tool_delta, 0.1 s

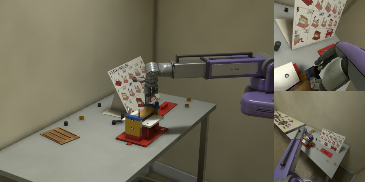R 70 785 2139, 1 100 0, 0 0 100, 29, tips 15 25 122, 24 69 123, 6 70 123, -8 31 77, -18 32 67. Base. Camera 1800, 0 32 95, 100 -1 0

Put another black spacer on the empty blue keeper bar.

R503503478500499498501t500500500i500500500m500500499r500500501l500501502 B500500500
